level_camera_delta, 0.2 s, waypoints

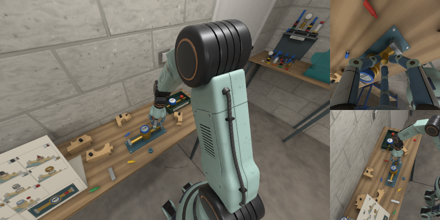R -57 579 426, -17 98 -11, 79 7 -60, 23, tips 0 -19 146, 15 10 146, -19 10 147. Base. Camera 655, 0 73 69, 100 0 0

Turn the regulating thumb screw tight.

R500500500509446506501t500500500i502500501m501500499 B500500500
